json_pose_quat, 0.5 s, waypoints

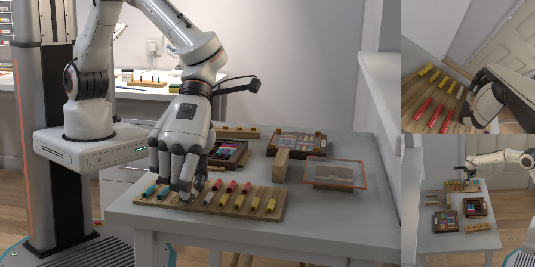R 733 -194 13, 0 0 -100, 49 -87 0, 20, tips 24 37 155, 24 95 157, 9 62 105, -14 57 93, -30 56 84. Base. Camera 1339 -787 377, -68 68 -27, 71 71 1
{"arm": {"position": [0.733, -0.194, 0.013], "rotation": [0.002, -0.968, -0.251, 0.002], "gripper": 0.020, "thumb": [0.024, 0.037, 0.155], "index": [0.024, 0.095, 0.157], "middle": [0.009, 0.062, 0.105], "ring": [-0.014, 0.057, 0.093], "little": [-0.030, 0.056, 0.084]}, "base": [0.000, 0.000, 0.000]}

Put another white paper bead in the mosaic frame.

{"arm": {"position": [0.733, -0.193, 0.025], "rotation": [0.002, -0.963, -0.268, 0.002], "gripper": 0.005, "thumb": [0.024, 0.040, 0.154], "index": [0.024, 0.092, 0.155], "middle": [0.009, 0.062, 0.097], "ring": [-0.014, 0.058, 0.085], "little": [-0.030, 0.057, 0.078]}}
